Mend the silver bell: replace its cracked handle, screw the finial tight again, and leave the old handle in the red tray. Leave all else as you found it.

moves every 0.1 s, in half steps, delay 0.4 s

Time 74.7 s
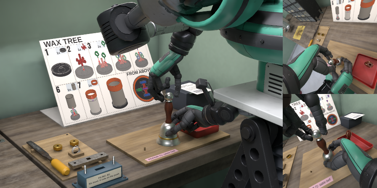C519 R519637575421561504504500600042t516519624i524573625m507576625r490543556l478542551e618586496 L519611576524597506595476521029t515475624i523432626m506431625r490460566l478461559e493549503

Lt501490497i499507498m500504498r500500498l501499499
Lt502482494i499510496m499508496r500500497l501500497
Lt502480493i499511496m499509496l501499497
Lt502480493i499511496m499509496r500500497
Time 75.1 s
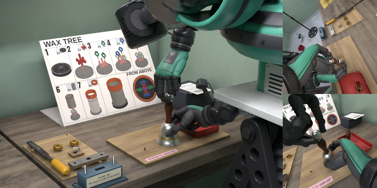C519 R520637575421561504504500600042t516519624i524573625m507576625r490543556l478542551e618586496 L519611575515597519562476574020t515471625i524436626m506437626r490460566l478461559e499545508

Lt503477492i498513496m500511496r500500497l501500498
L497498503500532500500t503476492l500500498e482482502
L496498505500580500500t503477492r500500497l500500498
L496500505498616499500t502479493m500510496l500500498e447472489
L496500505497628501500t502483494i498510497m500508496r500499497l500499498
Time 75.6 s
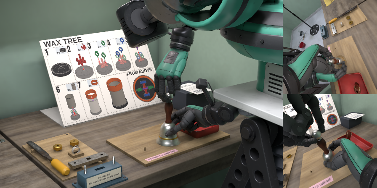C519 R519637575421561503504500600042t516518624i524573625m507576625r490543556l478542551e618586496 L519611575515597519561476576016t515469624i524438625m506438625r490460563l479460556e499545509

L496500505497630501500t501486496i498509497m500506497l500499498
L498500506497630501500t501489497i498507498m500505498r500499498l500499498
L500502506497630501500t500490497m500504498r499499498
L502502507498630499500t500491497i498506498l500499499
